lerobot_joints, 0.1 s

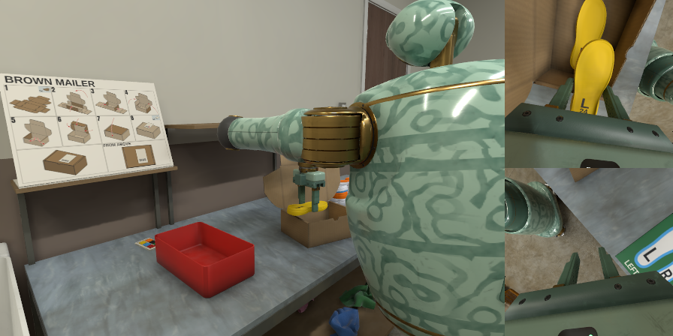R joints 89 59 -82 110 122 -100 -10, 468 -260 147, -1 17 -99, 100 0 -1, 36. L joints 100 29 -100 103 118 -96 29, 474 105 123, -1 0 -100, -96 -28 1, 55. Torso joints 285. Base. Camera -415 504 422, 96 -23 -17, -23 -97 -2
{"right_j1.pos": 88.8, "right_j2.pos": 59.5, "right_j3.pos": -82.2, "right_j4.pos": 109.5, "right_j5.pos": 122.1, "right_j6.pos": -100.4, "right_j7.pos": -10.0, "right_grip.pos": 33, "left_j1.pos": 100.1, "left_j2.pos": 29.1, "left_j3.pos": -100.1, "left_j4.pos": 102.5, "left_j5.pos": 117.8, "left_j6.pos": -96.3, "left_j7.pos": 29.0, "left_grip.pos": 50, "t1.pos": 284.8, "forward.pos": 0.0, "left.pos": 0.0, "turn_left.pos": 0.0}

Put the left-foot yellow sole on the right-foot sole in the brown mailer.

{"right_j1.pos": 88.8, "right_j2.pos": 59.5, "right_j3.pos": -82.1, "right_j4.pos": 109.6, "right_j5.pos": 122.1, "right_j6.pos": -100.3, "right_j7.pos": -10.0, "right_grip.pos": 33, "left_j1.pos": 98.1, "left_j2.pos": 19.7, "left_j3.pos": -98.5, "left_j4.pos": 90.7, "left_j5.pos": 117.6, "left_j6.pos": -96.4, "left_j7.pos": 24.0, "left_grip.pos": 45, "t1.pos": 284.9, "forward.pos": 0.0, "left.pos": 0.0, "turn_left.pos": 0.0}
